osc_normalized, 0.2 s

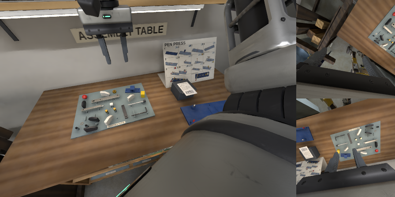R 401 -159 1200, 1 0 -100, 38 93 0, 42. L 436 362 1251, 0 0 -100, 0 -100 0, 110. Base. Head -38 48. Camera 102 -49 1347, 53 -41 -74, -62 -79 0

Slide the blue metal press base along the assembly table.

[-0.143, -0.238, -0.102, 0.002, -0.006, -0.323, 0.24, 0.000, 0.000, 0.000, 0.000, 0.000, 0.000, -1.00, 0.000, 0.000, 0.000, 0.000, 0.000]
